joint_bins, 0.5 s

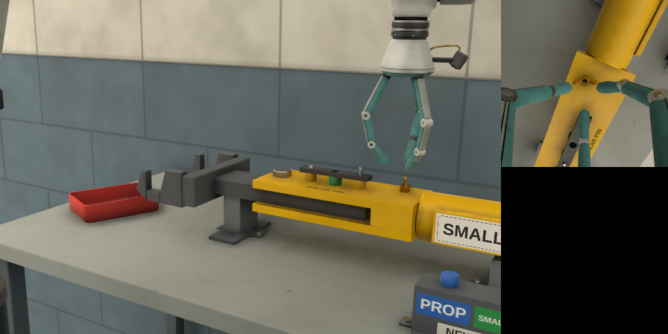R joints 96 40 -118 62 -74 71 25, 651 -297 186, 0 0 -100, -99 14 0, 39, tips 0 -26 200, 22 13 200, -23 13 199. Torso joints 480. Base. Camera -342 -616 420, 82 52 -24, 53 -85 1

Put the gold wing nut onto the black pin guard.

125 127 128 125 128 126 127 56 128 130 128 127 127 128 129 128 128 128 128 128 128
